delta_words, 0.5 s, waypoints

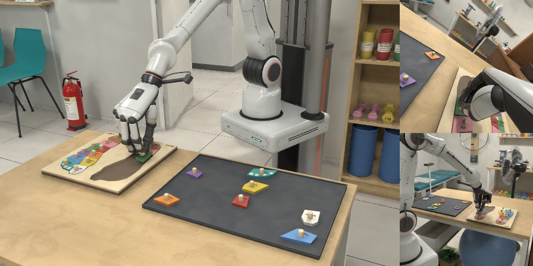R -194 535 1109, -1 100 -1, -62 -1 -79, 1, tips 22 54 177, 34 77 178, 9 74 179, -14 58 88, -30 57 80. Camera 588, -2 40 91, 100 4 0

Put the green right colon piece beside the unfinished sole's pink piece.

R down 11 near 1 cw 1 tipleft 2 close 1i500500500r500500500l501500500
